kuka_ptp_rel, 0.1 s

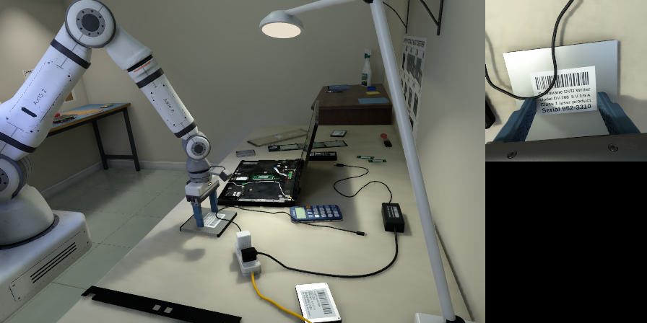R joints 53 37 118 1 24 43, 338 -373 27, 1 -1 -100, -99 12 -2, 75. Torso joints 454. Base. Camera -424 -766 505, 88 31 -35, 30 -95 -9

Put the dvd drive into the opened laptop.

PTP_REL {A1 -1.14, A2 -0.43, A3 1.11, A4 -1.09, A5 -0.34, A6 1.71}
